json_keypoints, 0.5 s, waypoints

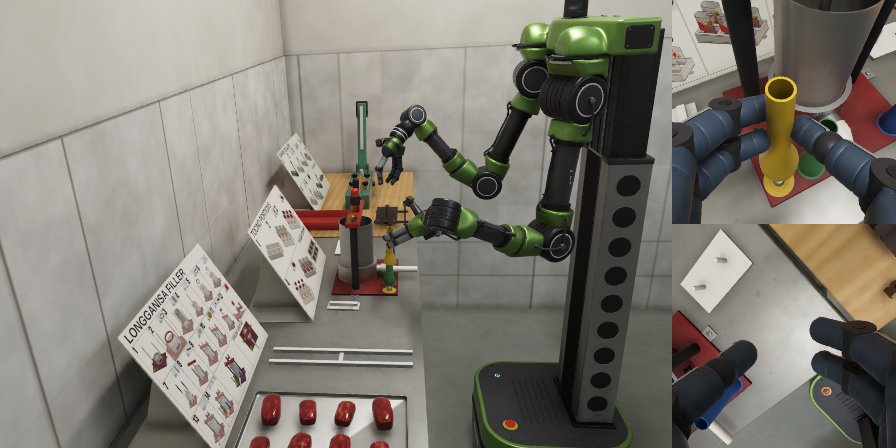R 561 -188 1023, 23 5 -97, -62 -76 -18, 32, tips 0 -25 146, 12 24 147, -12 24 146. L 534 224 972, 75 -39 -54, -49 -87 -5, 9, tips 0 12 144, 12 -15 146, -12 -15 146. Base. Camera 499 1653 1567, 12 -93 -36, -99 -11 -5
{"right": {"points": [533.5, -193.8, 1139.7, 577.4, -168.2, 1027.9, 545.0, -208.2, 1018.2], "thumb": [0.0, -25.4, 145.6], "index": [11.5, 23.9, 146.7], "middle": [-11.5, 24.2, 146.5]}, "left": {"points": [444.6, 271.4, 1036.3, 526.9, 211.3, 971.3, 541.4, 236.8, 972.7], "thumb": [0.0, 11.8, 144.5], "index": [11.5, -14.6, 146.0], "middle": [-11.5, -14.8, 146.0]}, "base": [0.0, 0.0, 0.000]}

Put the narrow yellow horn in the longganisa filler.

{"right": {"points": [533.3, -193.9, 1139.6, 577.3, -168.4, 1027.8, 544.9, -208.4, 1018.2], "thumb": [0.0, -25.3, 145.7], "index": [11.5, 23.8, 146.6], "middle": [-11.5, 24.3, 146.4]}, "left": {"points": [448.3, 269.3, 971.7, 532.8, 213.8, 906.3, 542.6, 231.2, 907.3], "thumb": [0.0, 3.0, 140.7], "index": [11.5, -8.6, 143.4], "middle": [-11.5, -7.4, 143.5]}}
